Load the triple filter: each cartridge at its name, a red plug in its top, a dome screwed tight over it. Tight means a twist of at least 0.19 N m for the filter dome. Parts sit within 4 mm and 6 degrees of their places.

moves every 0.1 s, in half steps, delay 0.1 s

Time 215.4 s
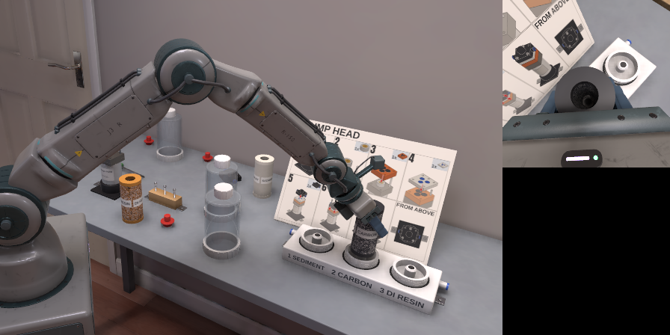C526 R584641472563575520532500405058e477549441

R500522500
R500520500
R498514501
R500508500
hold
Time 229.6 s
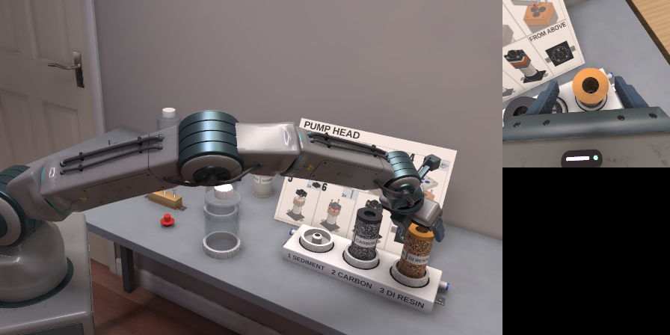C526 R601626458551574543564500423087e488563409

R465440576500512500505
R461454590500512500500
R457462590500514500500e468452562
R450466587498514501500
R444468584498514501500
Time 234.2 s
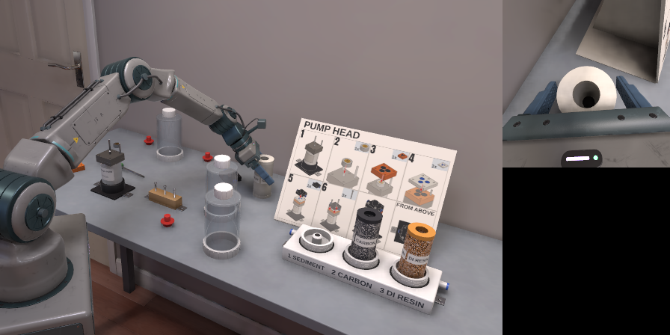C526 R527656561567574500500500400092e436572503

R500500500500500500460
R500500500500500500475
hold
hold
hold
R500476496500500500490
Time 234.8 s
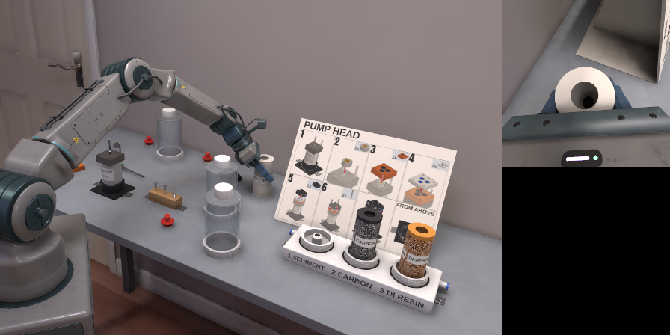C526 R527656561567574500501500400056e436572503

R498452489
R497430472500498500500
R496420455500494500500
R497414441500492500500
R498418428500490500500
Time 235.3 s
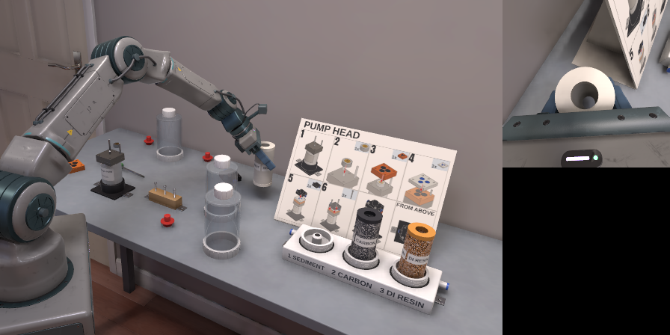C526 R526638552567574503504500400056e432555495

R502426419501488502500
R510434414498486501500
R522444409498486501500
R533458409500486500500
R545474409501484502500
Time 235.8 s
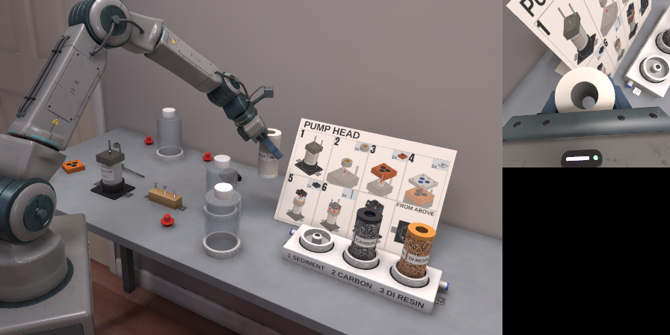C526 R530622529566574512517500402056e431534475

R552488409501484502500
R559500409500484500500
R561512413500484500500
R560522414501486502500
R558528415501486502500
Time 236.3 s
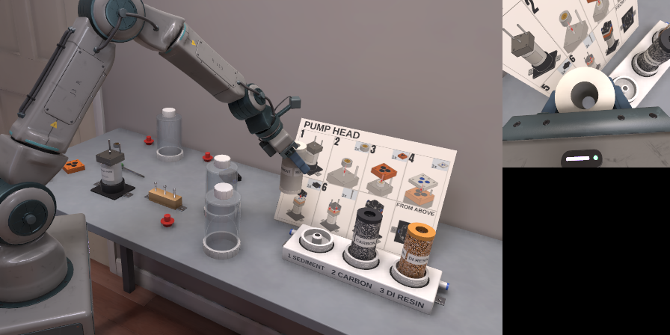C526 R546623504563574521531500405056e445529457

R552534421500486500500
R546540429500490500500
R534544444500492500500
R524544459500494500500
R514538477
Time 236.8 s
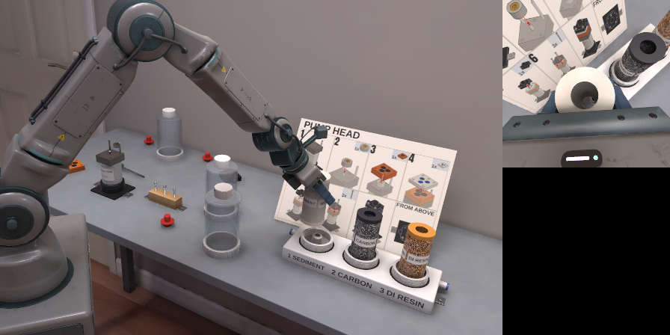C526 R557633487561574527540500408056e460533443

R506528491500498500500
R499514498
hold
hold
hold
R509504504
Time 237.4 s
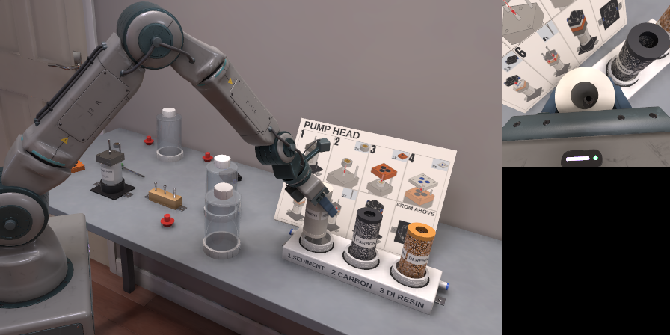C526 R557637486561574527541500409056e462535444

R518510506
R514514503
R504514502
R498516501
R500522500
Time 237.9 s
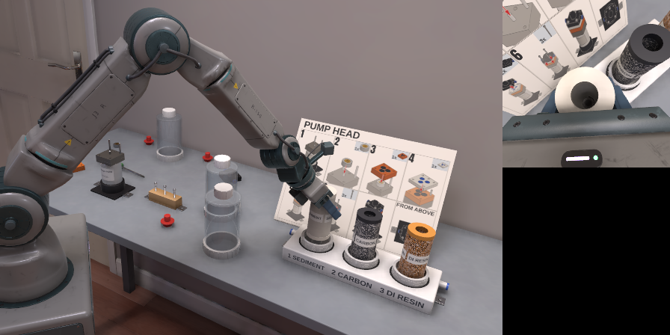C526 R560640487561574527541500409056e464538445

R500524500
R499520498
R500514500
R500508500
R500504500
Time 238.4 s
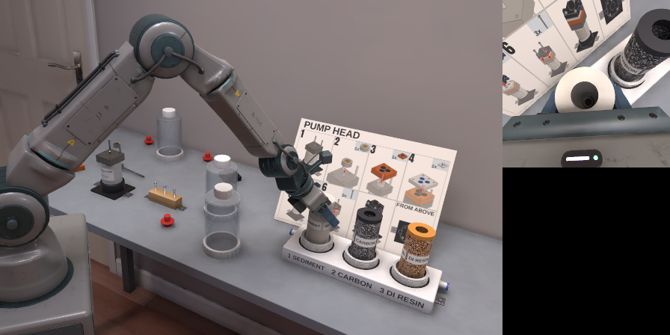C526 R560646487561574527541500409056e466540448

hold
hold
R500500500500500500528
hold
hold
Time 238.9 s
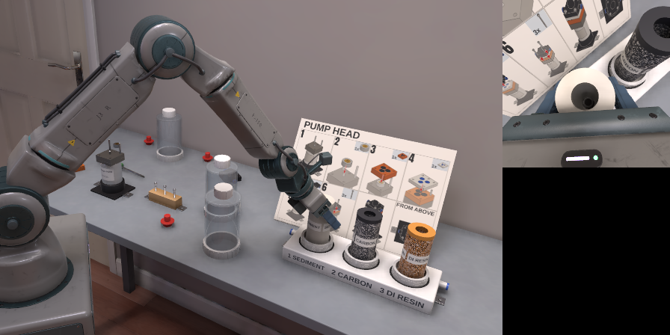C526 R560646487561574527541500409084e466540448

hold
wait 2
R488484496
R474466492
R453452492
R433452494500500500488
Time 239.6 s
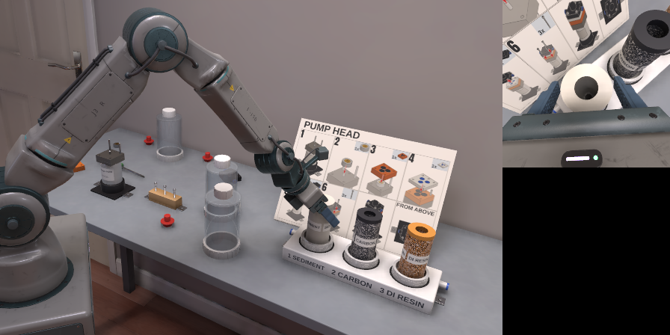C526 R554640485561574527541500409084e460535447

R416456498501502502500
R406462499499502503478
R403468506498502501500
R402470513498502501489
R407470520498504501500
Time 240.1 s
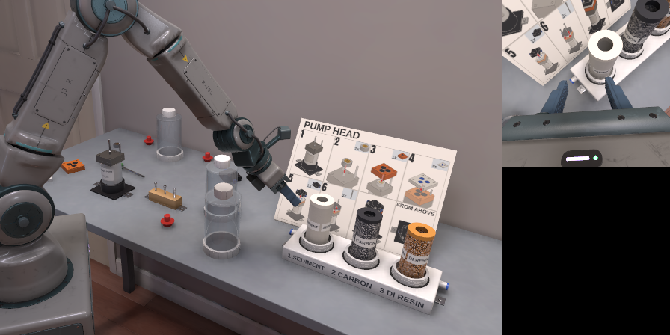C526 R529630487561575527540500408047e437522450

R411470524
R418470531498502501500
R427472533499502503500
R430474536499502503500
R428476540498504501500
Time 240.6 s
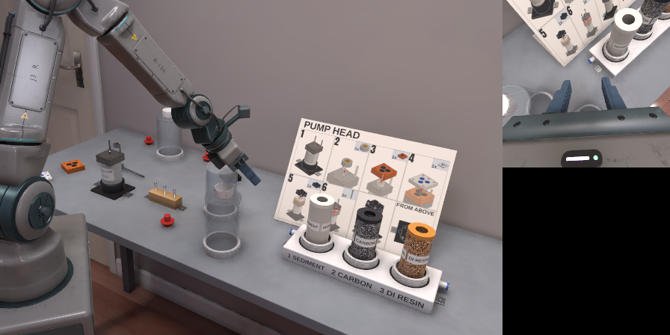C526 R508622495560576525538500407047e414518453

R425480542
R417490544498502501500
R411502543e424508514
R407518536498502501500
R409532528498504501500
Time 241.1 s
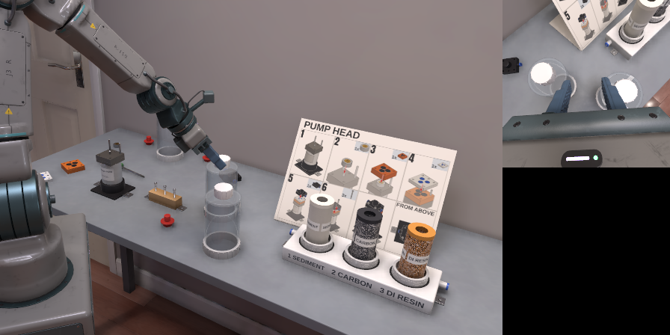C526 R485621507560577522535500406047e392520458

R412546517
R415556510499502503500
R418564504499502503500
R423568501
R431568498499502503500
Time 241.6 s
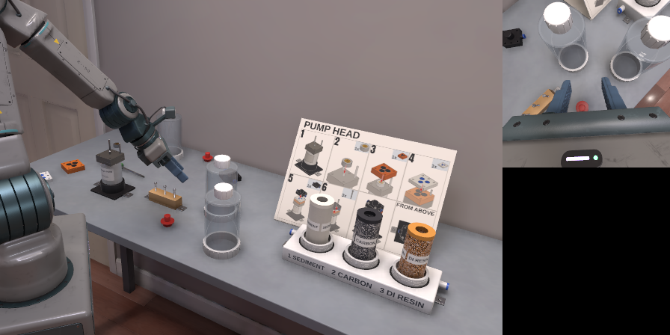C526 R462637510559578520533500406047e373529466

R440564497
R453558496500502500500
R465550496
R479538496
R492528498499500503500
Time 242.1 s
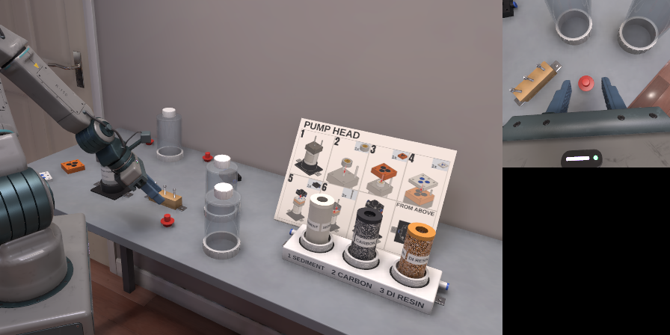C526 R450652509559578519531500405047e363539474

R497516499
hold
hold
hold
R510518505
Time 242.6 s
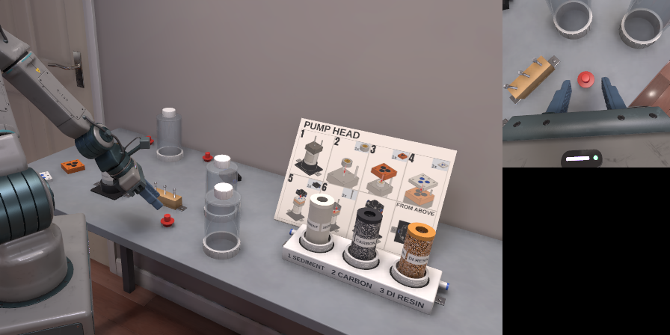C526 R449654509558579519532500405047e364540475

R520536509
R526546512
R525544510
R521536508
R516526507
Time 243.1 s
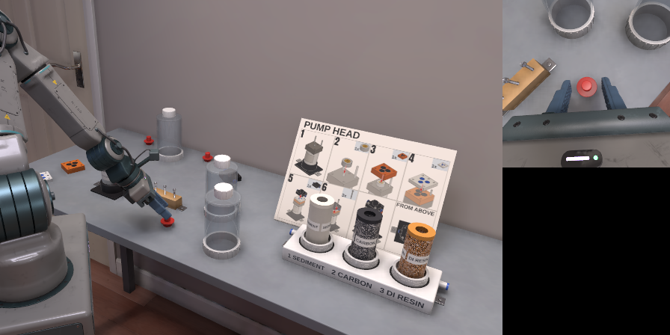C526 R456665512559579519532499405047e370548487

R509516504
R506510501
hold
hold
R502498499500500500460
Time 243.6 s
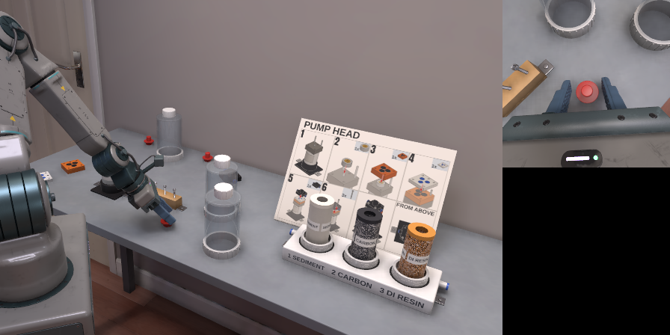C526 R457667513558579519532500405047e372550490

R502500499500500500460
R500500500500500500460
R500500500500500500483
R500500500
hold
hold
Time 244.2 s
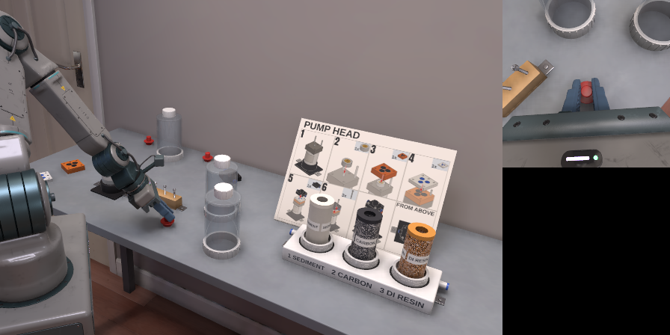C526 R457667513559579519532500405016e372550490

R502480499
R509458499
R520436497
R529422498
R540414496500498500500
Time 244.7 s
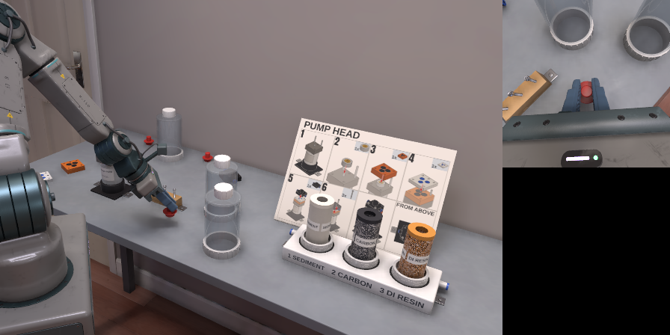C526 R461654512558579519532500405016e375540481

R551412495
R560416494500498500500
R564420493
R569424490500498500500
R573428488500498500500
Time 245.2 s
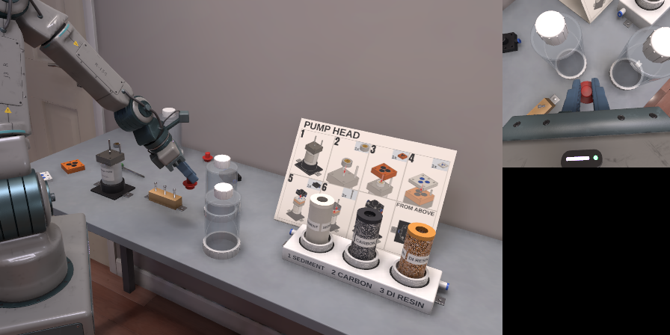C526 R477632510558579520534500406016e389524465

R576432486502496499500
R578436485
R583442482500498500500
R588448479500498500500
R590456475500496500500
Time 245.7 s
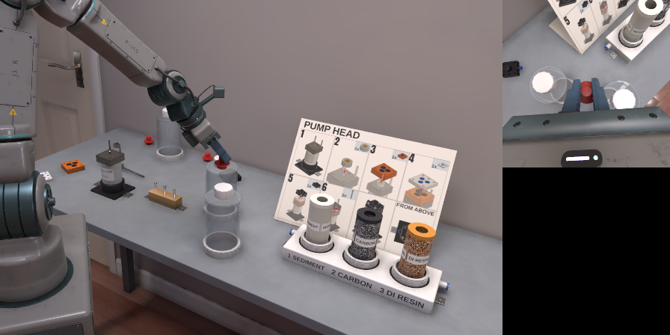C526 R499615505557579522536500407016e406517452

R591462472
R595470472500498500500
R597478471500498500500
R599486467502496499500
R598494465
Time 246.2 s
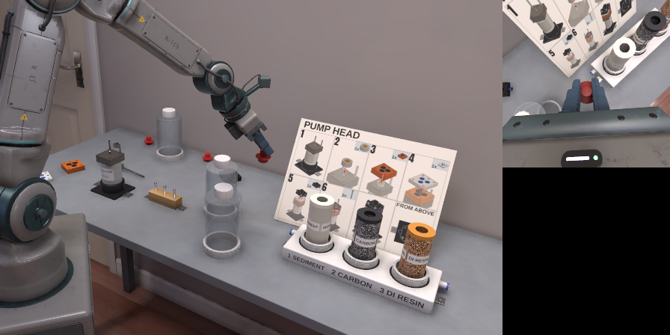C526 R525607496557579524539500408016e424517447

R598506465500498500500
R598518468500498500500
R590528470
R579534472502498499500
R560538479
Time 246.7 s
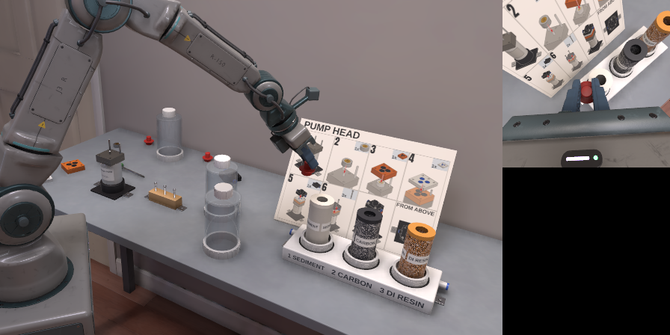C526 R549612488556579525541500409016e444524446

R544538484
R527532490
R513524494
R505514497
R502504499
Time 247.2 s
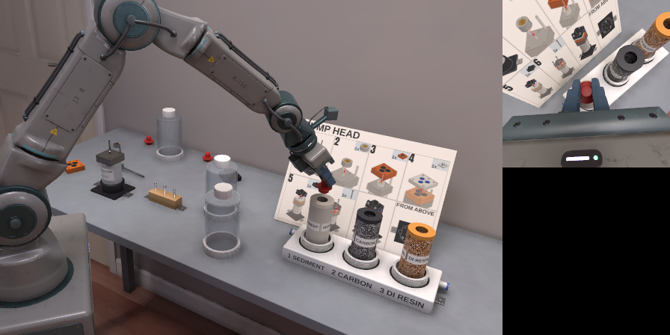C526 R556620485557578526541500409016e452529445

hold
hold
R498512501
R498522501
R500522500
R500516500
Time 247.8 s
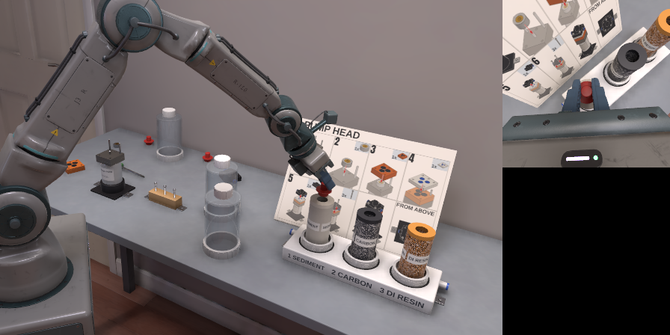C526 R556623486556579525541500409016e454530445

R499514498
R499516498
R500520500
R500524500
R501530502
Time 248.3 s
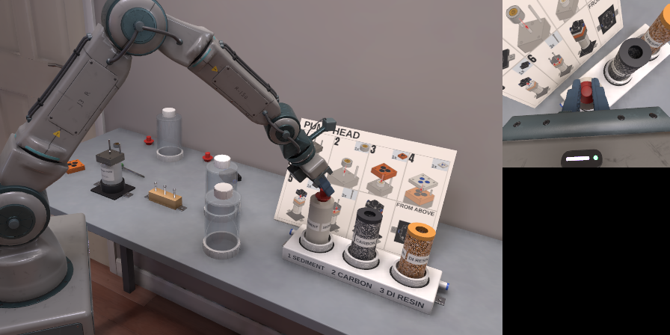C526 R556627485557578526541500409016e456531445

R501532502
hold
hold
R500514500
R500502500
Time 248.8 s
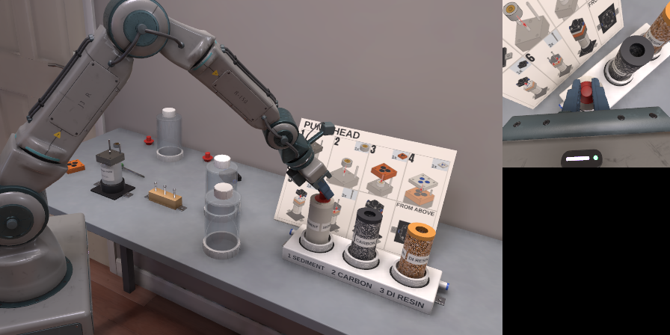C526 R556628485558577526541500409016e456531445

R500500500
hold
hold
R500500500498500501524
hold
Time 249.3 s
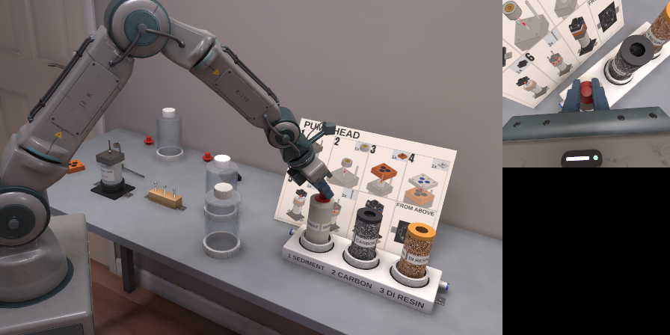C526 R556628485556579525541500409027e456531446

hold
R500498500
hold
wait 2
R494482501
R483464506
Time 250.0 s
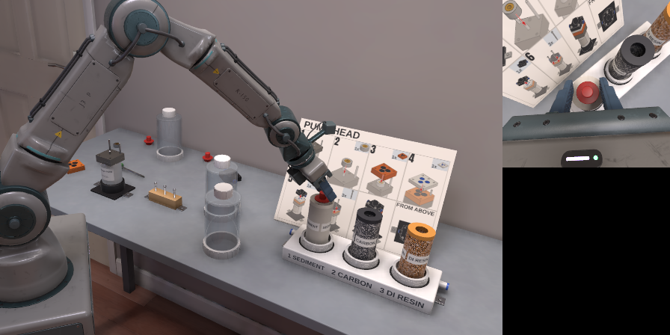C526 R556627486556579525541500409040e455531446

R470452523
R461452543
R456456562
R455460572
R458468573
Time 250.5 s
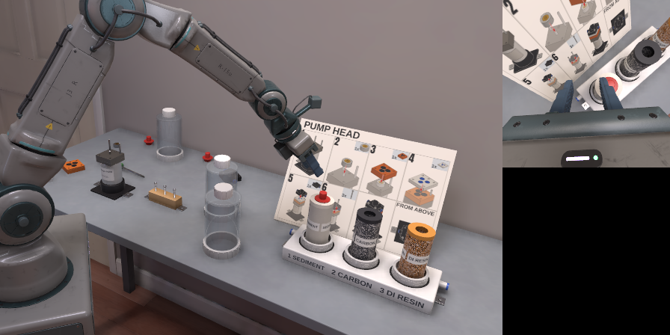C526 R546614498556579525541500409040e442526453

R462476568
R469480557
R474482546
R481484530
R487488520
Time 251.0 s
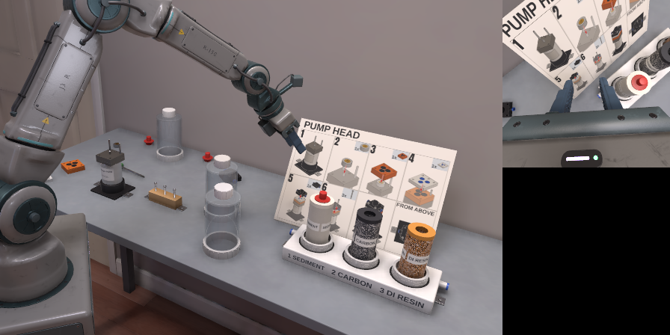C526 R538609513556579525541500409040e434526460

R494494509
R498498504
hold
hold
B500500503
B500500513
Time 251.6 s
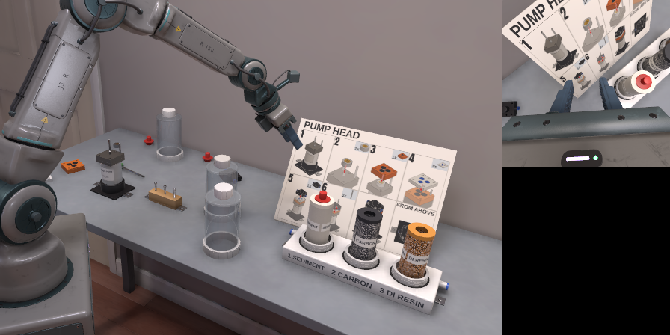C526 R537608514556579525541500409040e434526461

B500500528
R498500504 B500500544
B500500556
R497500502 B500500564
B500500570
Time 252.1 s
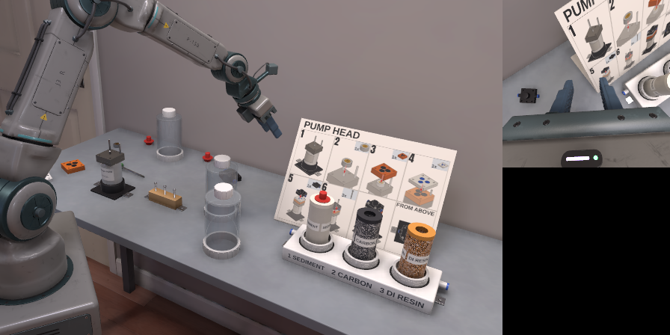C526 R518608537551579534555500417040e425526467

B500500574
R500500500500498500500 B500500574
B500500572
B500500566
B500500558
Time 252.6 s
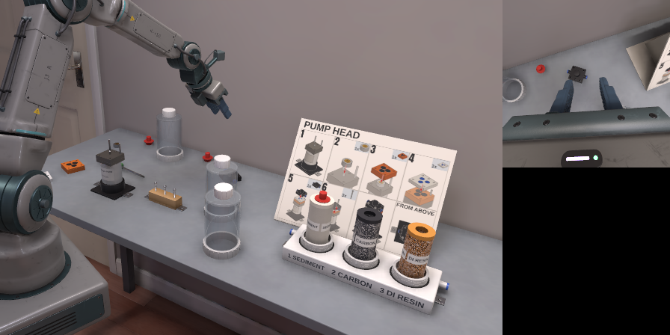C526 R481608567540579547576500435040e410526475

B500500546
B500500533
R503500498 B500500519
B503500508
R503500498500502500500 B513500509
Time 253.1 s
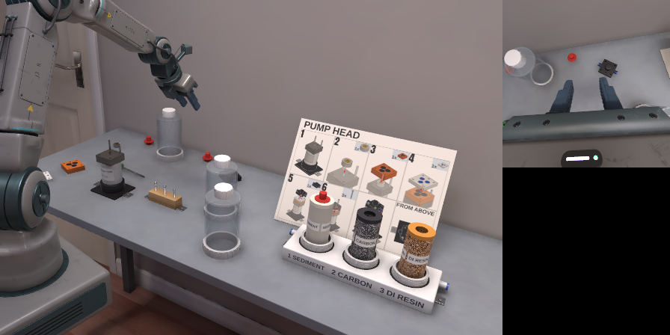C526 R463608576534579551583500444040e404526477

B528500520
R500504504500500500500 B542501533
B551502540
R499500503 B552502540
B545501533
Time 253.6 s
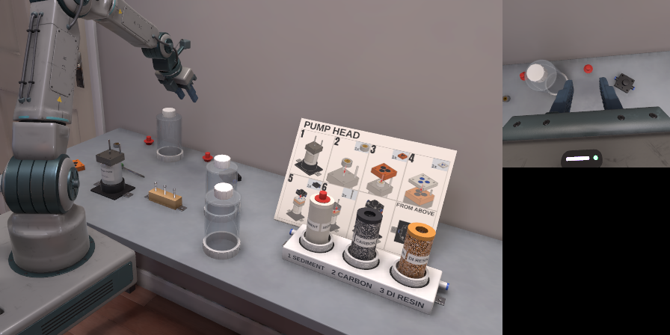C526 R457608602529579555588500453040e409526496

B532501523
B516500512
R501496494
hold
hold
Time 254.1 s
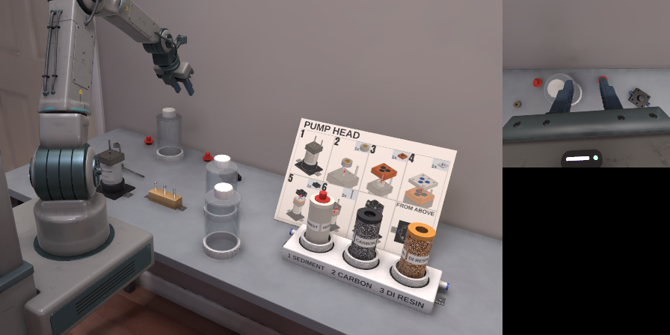C526 R454608611526579556590500457040e411526504

hold
hold
hold
R483506506
R461514512
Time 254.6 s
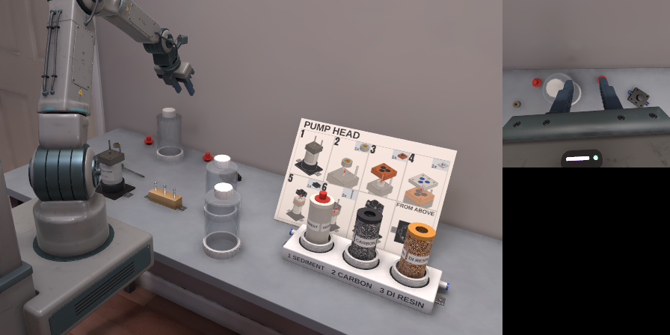C526 R454608612526579556590500457040e410526504

R439522519502502499500
R425526523
R415530526503502498500
R412532528505504497504
R411536531505504497500
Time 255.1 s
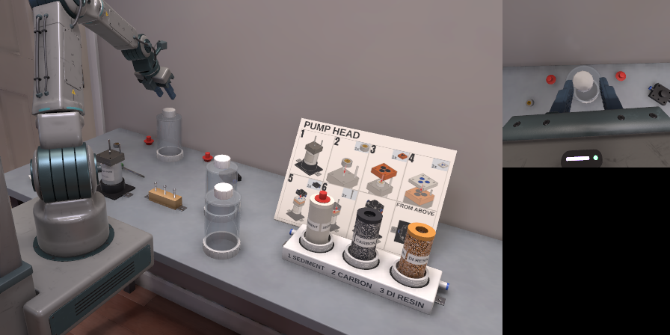C526 R433616618529577557589500455042e395532509

R417544533505504497504
R428554535503504498500
R437564539503504498500
R452576541506504499500
R469582541506504499500
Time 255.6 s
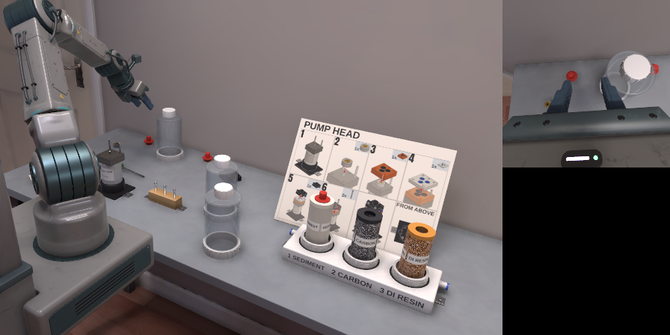C526 R414632629532574559588500452046e378548518

R485582537503504498500
R496576535503502498500
R503562531
R507548526502502499500
R508534521
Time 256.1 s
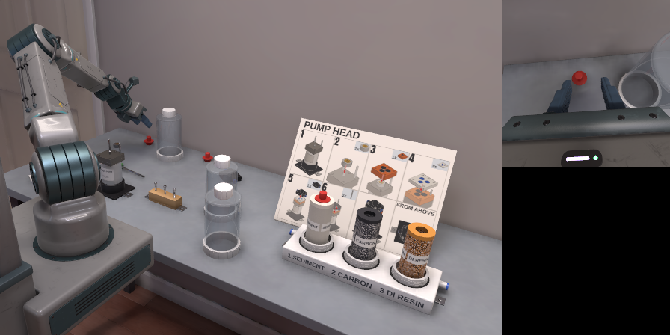C526 R413650638535572560586500449046e374565529

R507524515
R504510507
hold
hold
hold
R498516515
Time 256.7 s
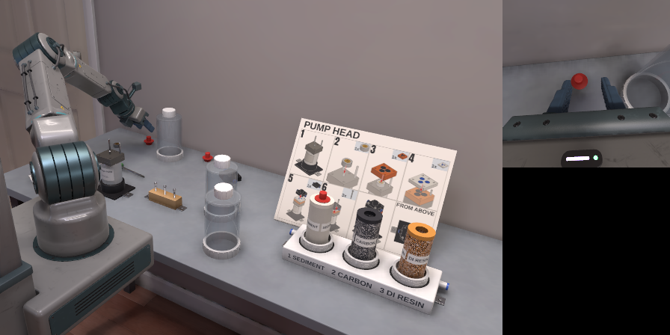C526 R414653640535572560586500449046e374568531

R496532531
R499542536
R504540533
R507534526
R509528518
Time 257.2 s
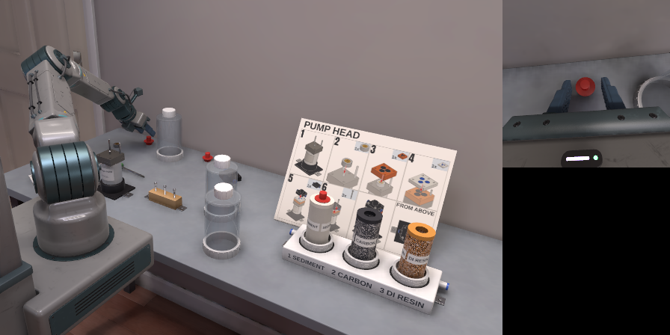C526 R414662648535572560586499449046e377580537

R505518511
R503510505
hold
hold
R500498500501500502460
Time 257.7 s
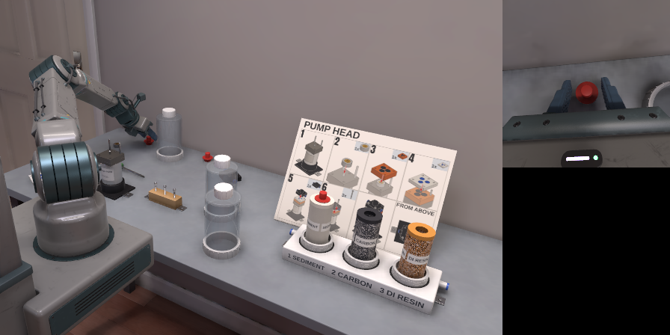C526 R415666650535572560586500449046e378583538

R500500500500500500460
R500500500500500500460
R500500500500500500483
hold
hold
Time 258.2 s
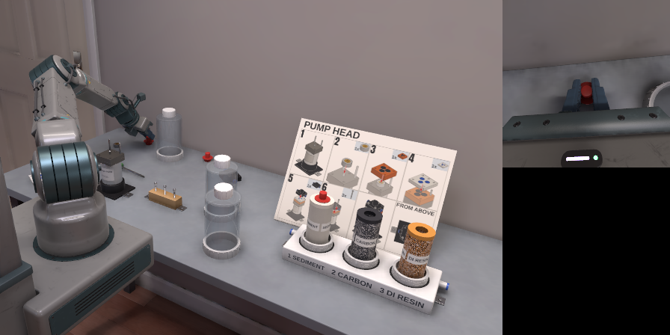C526 R415666650535572560586500449016e379583538

R500500500
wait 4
R500484500
R500464500
R501438497
R501420494500502500500
R504404488500506500500
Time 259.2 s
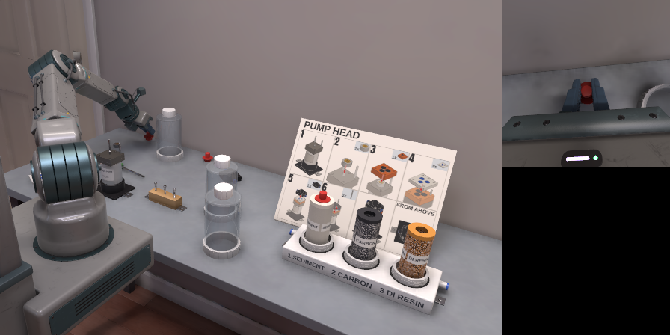C526 R415656650535572560586500449016e379575536

R507396481500508500500
R511394472500508500500
R515398463500508500500
R520404452500510500500
R524412440500510500500
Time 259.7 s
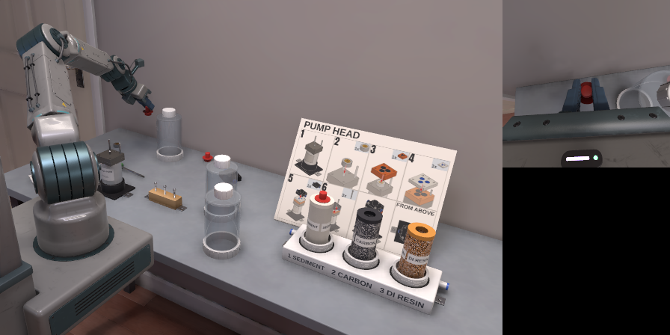C526 R418629642539572558583501443016e378557526

R532426426499510498500
R538438418499510498500
R546454411500510500500
R554468408500512500500
R562476410499512498500
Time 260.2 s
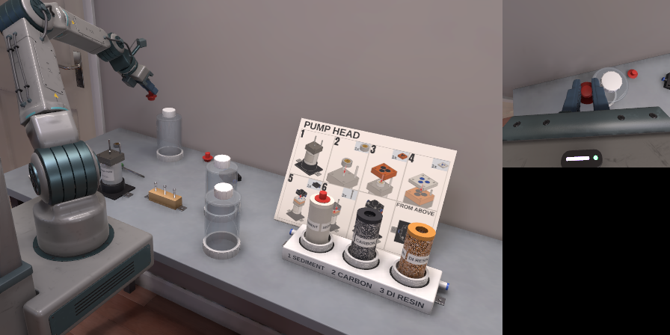C526 R427612621544572554577501436016e377539509

R567480414499512498500
R576482421500512500500
R583484425498512501500
R586486430498512501500
R588488434500512500500
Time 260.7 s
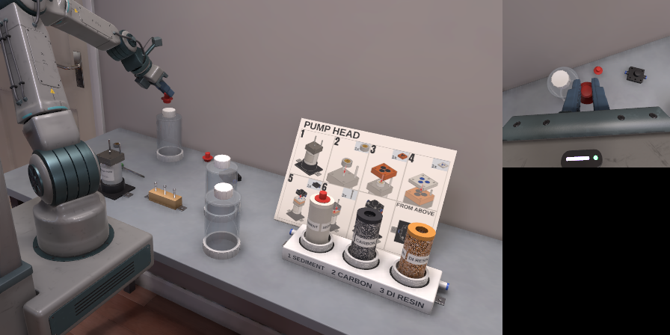C526 R447607599550572548570500428016e383528498

R589488435500512500500
R592492436500514500500
R592494436500514500500
R589496435499512498500
R588496434499512498500
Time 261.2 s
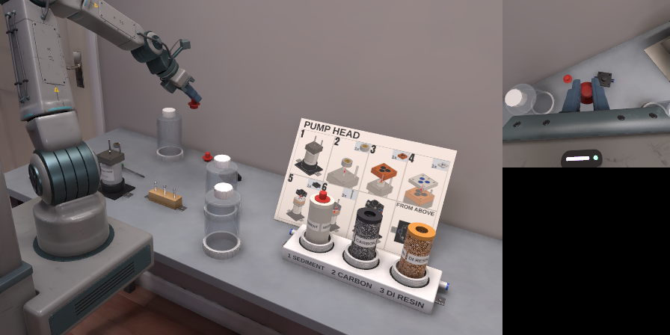C526 R472605581555572542561500420016e393523493

R589498431500514500500
R587500432500514500500
R587502432500514500500
R586502430500514500500
R585502429500512500500
